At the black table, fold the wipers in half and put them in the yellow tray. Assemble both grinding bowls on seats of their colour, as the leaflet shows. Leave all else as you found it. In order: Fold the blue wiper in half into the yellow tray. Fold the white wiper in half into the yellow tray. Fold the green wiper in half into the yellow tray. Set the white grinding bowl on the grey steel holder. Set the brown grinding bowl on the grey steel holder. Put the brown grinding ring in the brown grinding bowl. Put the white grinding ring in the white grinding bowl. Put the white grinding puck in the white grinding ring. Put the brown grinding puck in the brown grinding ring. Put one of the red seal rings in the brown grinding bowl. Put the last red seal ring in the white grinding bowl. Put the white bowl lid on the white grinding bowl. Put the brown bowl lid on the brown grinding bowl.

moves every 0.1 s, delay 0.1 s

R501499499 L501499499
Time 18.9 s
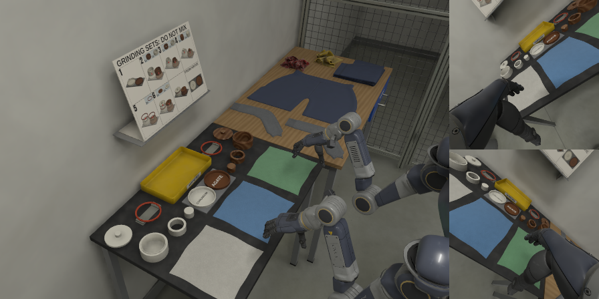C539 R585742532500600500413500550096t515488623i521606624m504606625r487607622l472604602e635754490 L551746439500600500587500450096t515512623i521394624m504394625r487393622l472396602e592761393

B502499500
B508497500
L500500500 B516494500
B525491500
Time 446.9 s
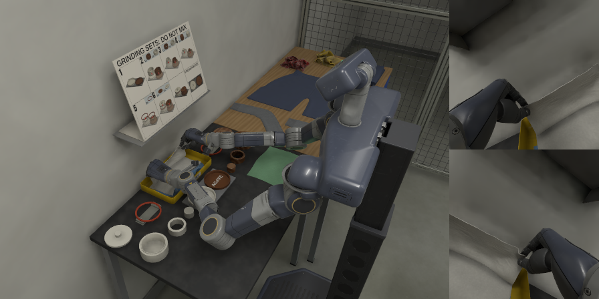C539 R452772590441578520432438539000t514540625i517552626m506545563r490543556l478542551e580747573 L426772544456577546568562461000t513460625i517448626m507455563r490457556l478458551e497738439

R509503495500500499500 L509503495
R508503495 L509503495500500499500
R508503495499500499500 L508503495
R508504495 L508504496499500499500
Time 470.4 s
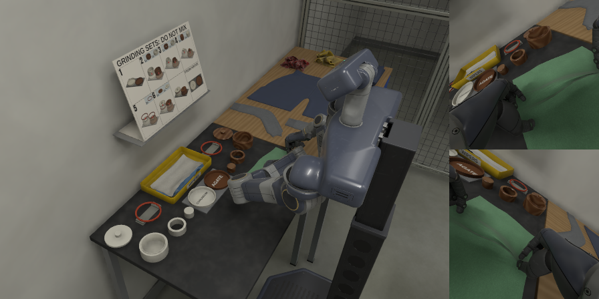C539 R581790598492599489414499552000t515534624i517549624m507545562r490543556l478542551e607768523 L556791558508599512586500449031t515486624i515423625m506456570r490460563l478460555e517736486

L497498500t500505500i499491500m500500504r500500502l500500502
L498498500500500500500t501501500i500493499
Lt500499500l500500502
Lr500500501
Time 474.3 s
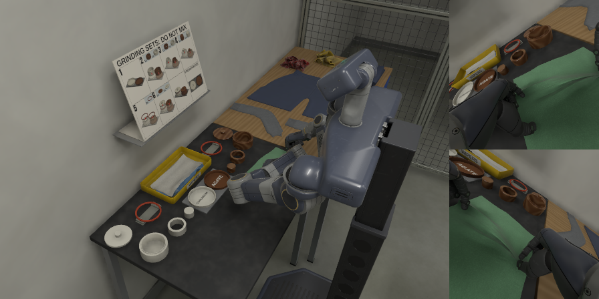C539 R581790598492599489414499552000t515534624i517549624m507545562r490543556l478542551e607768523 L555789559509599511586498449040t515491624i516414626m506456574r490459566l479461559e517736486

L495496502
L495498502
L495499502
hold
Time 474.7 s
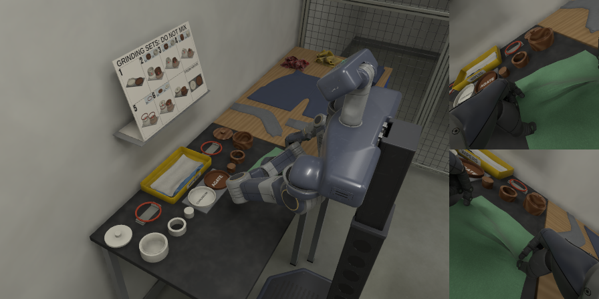C539 R581790598492599489414499552000t515534624i517549624m507545562r490543556l478542551e607768523 L553788560509599511586497449040t515491624i515415625m506456574r490459566l479461559e516735486

L499499500
hold
L500500499
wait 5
L500502499
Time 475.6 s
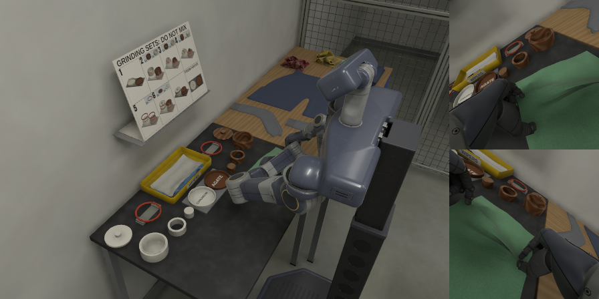C539 R581790598492599489414499552000t515534624i517549624m507545562r490543556l478542551e607768523 L553788560509599511586497449040t515491624i515415625m506456574r490459566l479461559e516735485

L500503499
L499503500
L499503500500501500500
L499504500
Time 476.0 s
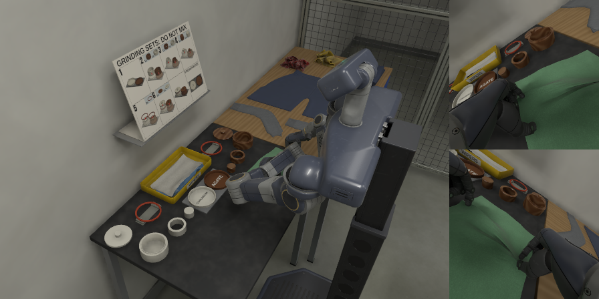C539 R581790598492599489414499552000t515534624i517549624m507545562r490543556l478542551e607768523 L552789560509599511586497449039t515491624i515417625m506456574r490459566l479461559e516736485

L499504499
hold
L501501499i500500501
hold
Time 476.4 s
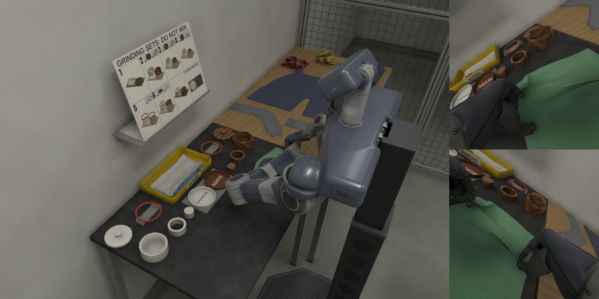C539 R581790598492599489414499552000t515534624i517549624m507545562r490543556l478542551e607768523 L552790560509599510586497449040t515491624i515415625m506456574r490459566l479461559e516736485

hold
Li500501500
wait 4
L500501499i500500499
L500502500
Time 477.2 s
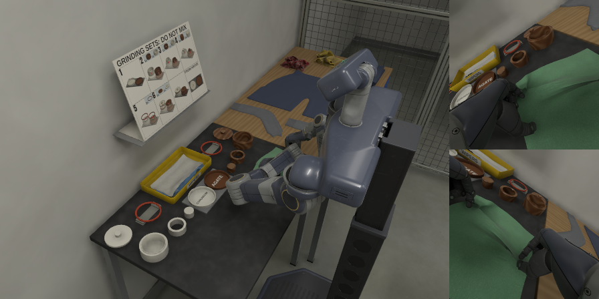C539 R581790598492599489414499552000t515534624i517549624m507545562r490543556l478542551e607768523 L552790560509599510586497449040t515491624i515416626m506456574r490459566l479461559e516736485

hold
L501502499
hold
L501502499
hold
L501503499i501500501
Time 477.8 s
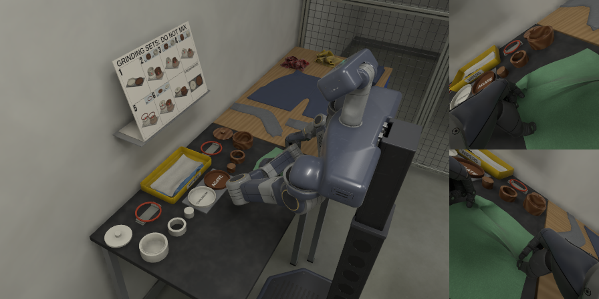C539 R581790598492599489414499552000t515534624i517549624m507545562r490543556l478542551e607768523 L552790561509599511586498449040t515491624i515416625m506456574r490459566l479461559e516736485

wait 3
Lt500496500i500504500
Li500505500
Lt500496500i500505500
Lt500496500i500505500
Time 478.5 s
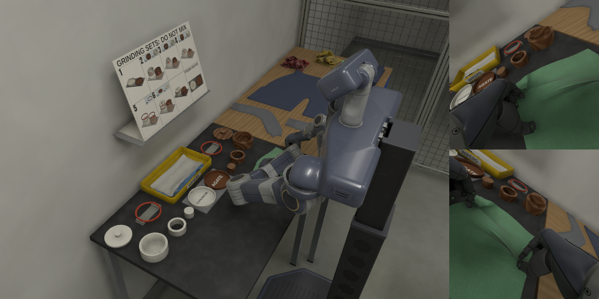C539 R581790598492599489414499552000t515534624i517549624m507545562r490543556l478542551e607768523 L552790561508599511586499449036t515488624i515417625m506456574r490459566l479461559e516736485

hold
Lt500497500i501505500
Lt500497500
Lt500497500
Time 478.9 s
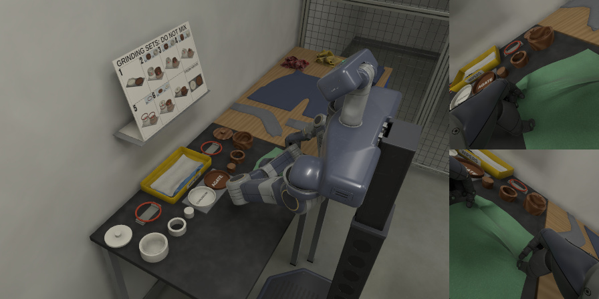C539 R581790598492599489414499552000t515534624i517549624m507545562r490543556l478542551e607768523 L552790561508599511586499449032t515484624i515418625m506456574r490459566l479461559e516736485

Lt500496500i500505500
Lt500496500i500501500
Lt500496500
Lt500496500
Lt500496500i501501500
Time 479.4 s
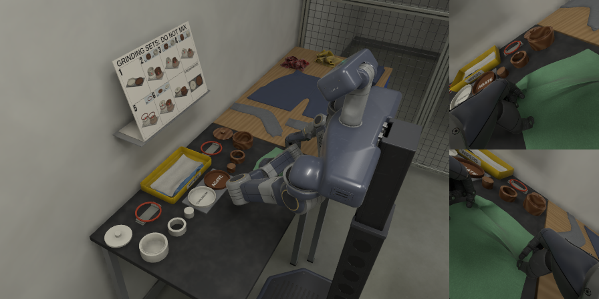C539 R581790598492599489414499552000t515534624i517549624m507545562r490543556l478542551e607768523 L552790561508599511586499449027t515478625i515417625m506456574r490459566l479461559e516736485

hold
Lt500496500
hold
Lt499496500
L501504499t499496500
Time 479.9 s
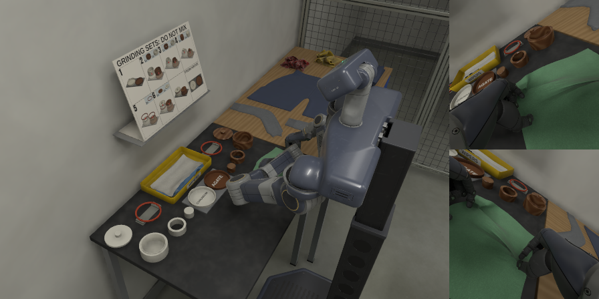C539 R581790598492599489414499552000t515534624i517549624m507545562r490543556l478542551e607768523 L552791561509599511586498449022t515474625i515417625m506456574r490459566l479461559e516736485

Lt500496500
Lt500495500
L501503499t500495499
Lt500494499
Lt500494499i500501500
hold
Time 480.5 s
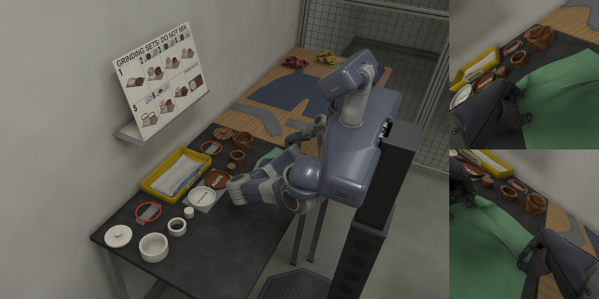C539 R581790598492599489414499552000t515534624i517549624m507545562r490543556l478542551e607768523 L552790561509599511586498449018t515469625i515416625m506456574r490459566l479461559e516736485

Lt500497500i500501501
hold
L501504499t500497500
L501504499
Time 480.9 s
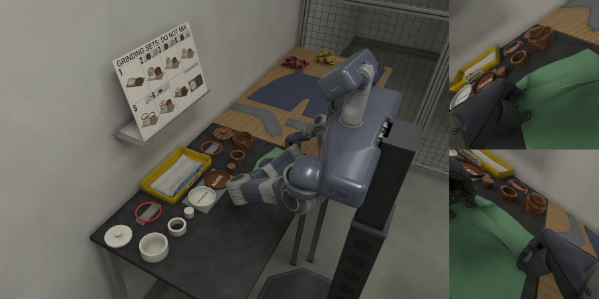C539 R581790598492599489414499552000t515534624i517549624m507545562r490543556l478542551e607768523 L552790561509599511586498449013t515465624i515417625m506456574r490459566l479461559e516736485

Lt500497500
hold
L501503499t499497500
Lt499497500
Lt500497500
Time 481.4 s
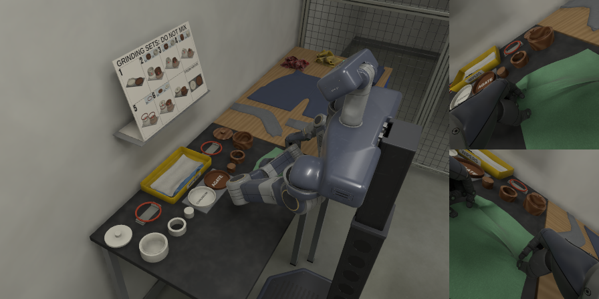C539 R581790598492599489414499552000t515534624i517549624m507545562r490543556l478542551e607768523 L552790561508599511586499449009t515461624i514417625m506456574r490459566l479461559e516736485

Lt500497500
L501504499t500495500
Lt500495500i501500500
hold
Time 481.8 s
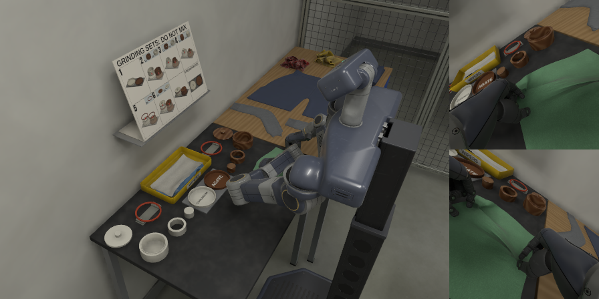C539 R581790598492599489414499552000t515534624i517549624m507545562r490543556l478542551e607768523 L552790561508599511586499449005t515457625i514417625m506456574r490459566l479461559e516736485

hold
L501503499t501494498i501510500m500500499r500500499
Lt501487495i501516499m500500497r500500497l500500497
Lt501484493i502521497
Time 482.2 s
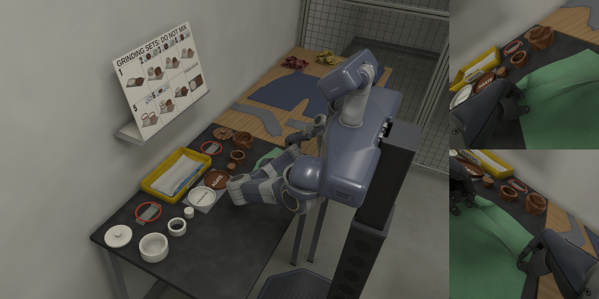C539 R581790598492599489414499552000t515534624i517549624m507545562r490543556l478542551e607768523 L552790561508599511586499449001t515453624i515417625m506456574r490459566l479461559e516736485

L503504498t501488495i502519497m500500497r500500497
Lt499511504i500497501m500501502r500500502l500500503
Lt499511503i500501501
Lt499502500i500507500m500501500r500499500l501500500
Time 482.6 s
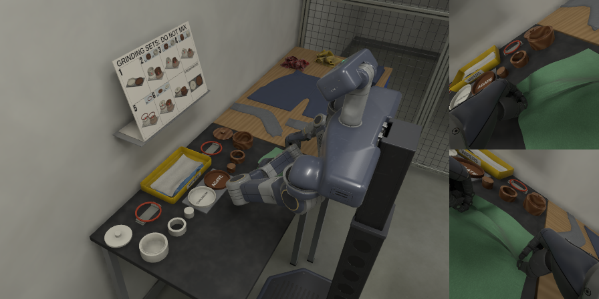C539 R581790598492599489414499552000t515534624i517549624m507545562r490543556l478542551e607768523 L552791561509599511586498449000t517444621i516430624m506456572r490460564l479461557e516737485

L501504499t501489495i502514497m500500497r500500497l501500497
Lt501488495i502515496r500500497
Lm500500497r500500497l500500498
L503504498m500500497r500500497l500500498
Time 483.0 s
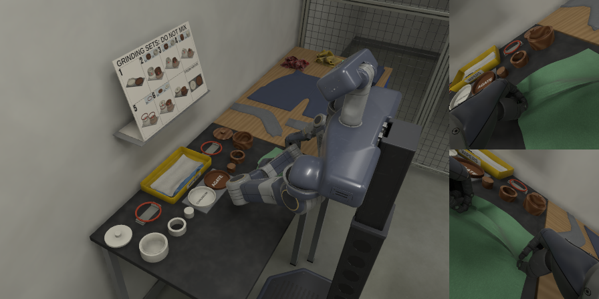C539 R581790598492599489414499552000t515534624i517549624m507545562r490543556l478542551e607768523 L552791561509599511586498449000t516445621i516434624m506456571r490460563l479461556e516737485

Lm500500497l500499498
Lm500500497r500500497l501499498
Lm500500497l500499498
Lm500500497r500499497l500499498
Lm500500497l500499498
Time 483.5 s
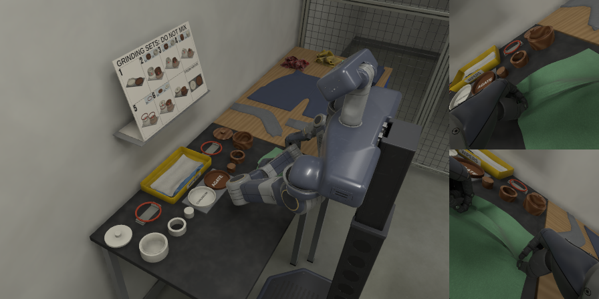C539 R581790598492599489414499552000t515534624i517549624m507545562r490543556l478542551e607768523 L551791561509599511586498449000t516445621i516435624m506456567r490459559l479459553e516737485

Lm500500497
Lm500500497r499499499l500499499
hold
Lm500500498r499499499
L504501497r500499499
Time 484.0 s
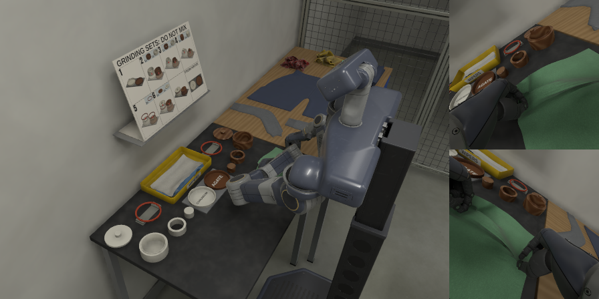C539 R581790598492599489414499552000t515534624i517549624m507545562r490543556l478542551e607768523 L551791561508599511586498449000t516445621i516435624m506455564r490458556l478458551e516737485

L505497497
L504492498
L502488499
L501488499t499509504i499498502m500502511r500503510l501503509
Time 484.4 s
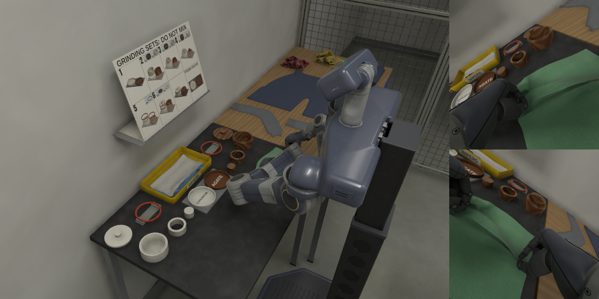C539 R581790598492599489414499552000t515534624i517549624m507545562r490543556l478542551e607768523 L553789560509599510586497449000t516445621i516435624m506455563r490457556l478458551e516736485

L500493499t499508504i499499502
Li499501501m500500509r500501508
Lt499505500i499505500
R500499499 Li500506500
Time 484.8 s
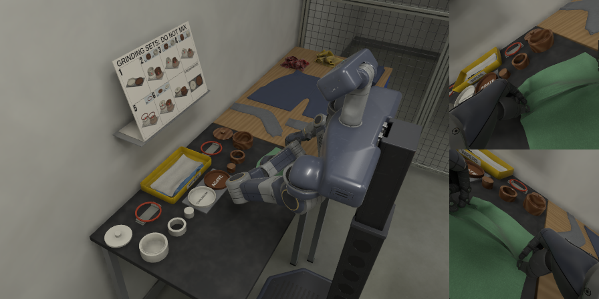C539 R581790598492599489414499552000t515534624i517549624m507545562r490543556l478542551e607768523 L553786560509599510586497449000t515454625i515435626m506456573r490460566l479461560e516736485

Li501506500
Lt500502500i501506500
Li500506500
Li500506500
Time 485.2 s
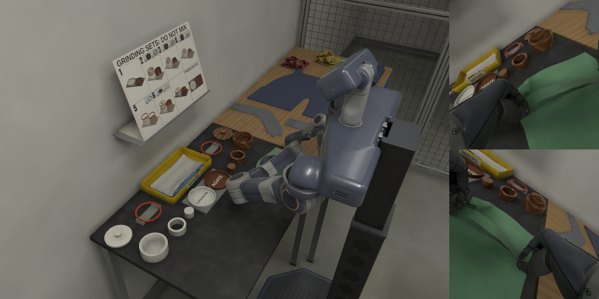C539 R581790599492599488414499552000t515534624i517549624m507545562r490543556l478542551e608768524 L553786560509599510586497449000t515457624i516442626m506456574r490460566l479461560e516736485

L500499498t500510500i499497499
R501497499 L499496496502500500500t501517500i499485500
R501494498 L497494493503499499500t500524500i499479499
R500491497 L495492490504499498500t500525500i499476500
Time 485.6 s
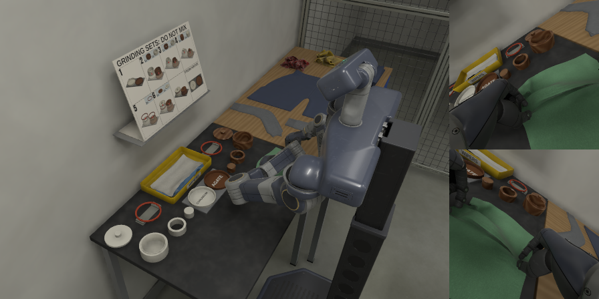C539 R581789598492599488414499551000t515534624i517549624m507545562r490543556l478542551e608768524 L553785560510599512586498449008t515469625i515436626m506456575r490460566l479461560e515736485

R499489497 L493490488506499498500
R499487497 L493488487506499498500
R499485497 L493488487506499498500
R499484497501500501500 L493490487506499498500
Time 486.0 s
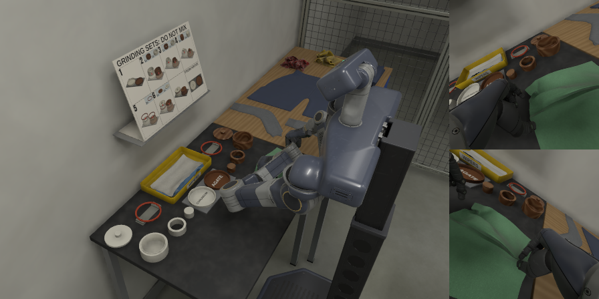C539 R581784598492599489414499552000t515534624i517549624m507545562r490543556l478542551e609768525 L550781555513597520587499450039t515490624i514416626m506456575r490460566l479461560e511738478

R499484496 L493491487506500498500e488501482
R498484495 L493490488506500498500
R497483495500499500500 L493490488506500498500
R497482495501499500500e503500508 L493491488506500498500
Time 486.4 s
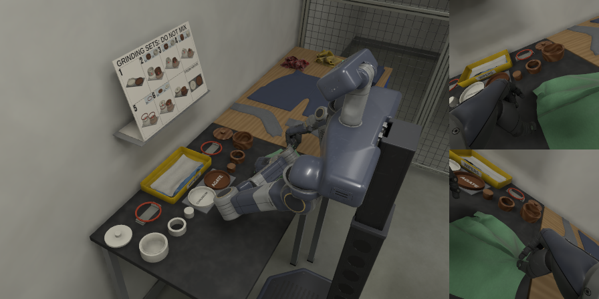C539 R580777596492599489414498551000t515534624i517549624m507545562r490543556l478542551e611769527 L546776550516594530587501450040t515491624i514416626m506456575r490460566l479461560e506739470

R497482495 L494491488506500498500
R496481493501499501500 L494491488506500498500
R497481494 L493492488506500498500
R496482493501500500500 L494492488506501497500
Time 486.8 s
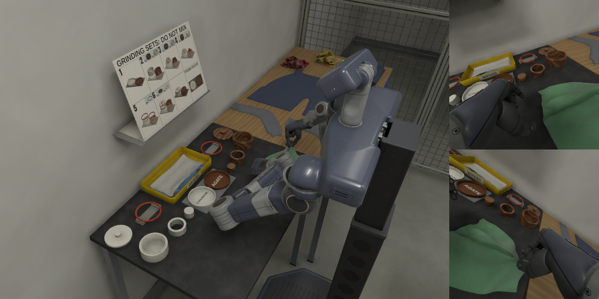C539 R578769594491599491414497550000t515534624i517549624m507545562r490543556l478542551e613768531 L544772546518591538587503451040t515491624i514416626m506456575r490460566l479461560e502740460

R496482493502500500500 L494493488506501497500e492498477
R495481493 L493493488506500498500
R495482493501499500500 L493493489505500498500
R495483493501499500500 L494493489505500498500
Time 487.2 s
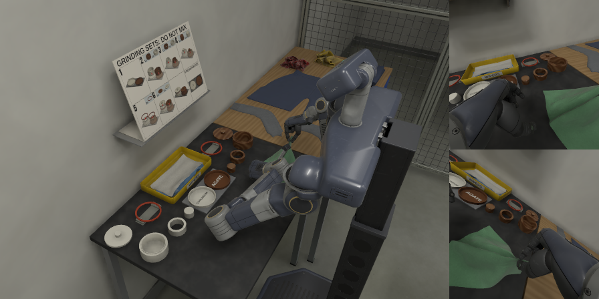C539 R576761592491599493413496550000t515534624i517549624m507545562r490543556l478542551e615768535 L540769541522586546587504450040t515491624i514416626m506456575r490460566l479461560e499740450

R495483493502500501500 L494493489505500498500
R495483492 L494494488505500498500
R496483492501500500500 L493494488505501498500
R495484492501500500500 L493494489504501498500
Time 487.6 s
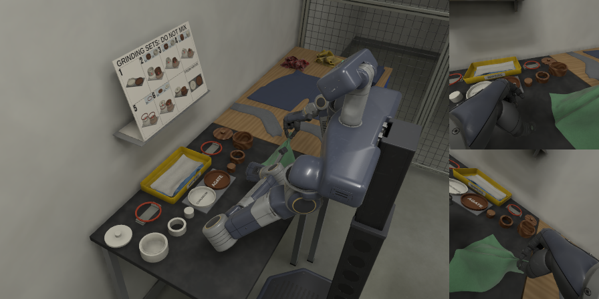C539 R573754589491599495413494550000t515534624i517549624m507545562r490543556l478542551e617767541 L538766537525581552587505451040t515491624i514416626m506456575r490460566l479461560e498740440

R495485492501500501500 L494495489504500498500
R494484492502500501500 L494495489504500499500e498494478
R494484492 L494495488504500499500e497492478
R494485491501500500500e507493520 L494495488504500498500
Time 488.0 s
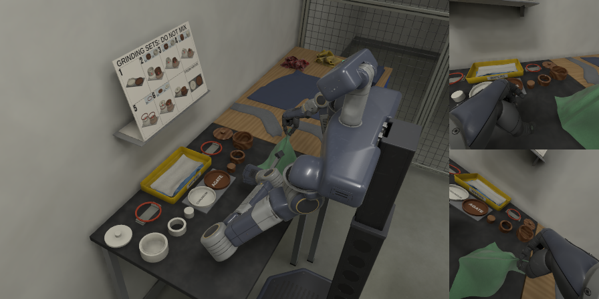C539 R571747586490600498413493550000t515534624i517549624m507545562r490543556l478542551e619766548 L535764532527578557587507450040t515491624i514416626m506456575r490460566l479461560e497738429

R494485491502500501500e510491521 L494495489504500498500
R493484490502500501500e512490522 L494495489504501499500
R493485490e512487525 L494495488504501499500
R493485490501500501500e512485526 L494495488504500498500
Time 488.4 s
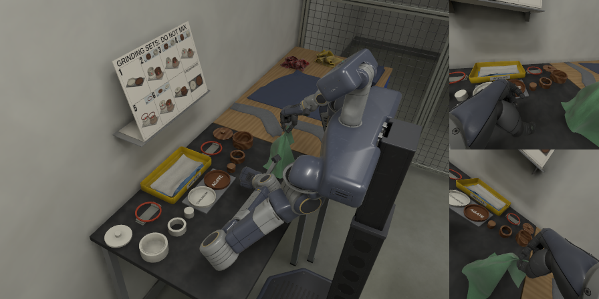C539 R567740582490599500414491549000t515534624i517549624m507545562r490543556l478542551e623762557 L532761528529573562586508450040t515491624i514416626m506456575r490460566l479461560e497735419

R493485490502500501500e511483527 L494496489504500498500
R492486489502500501500e510481529 L494496489504500499500
R492486489502500501500e508478529 L494496489503500499500
R492486489e506475530 L495496489503501498500
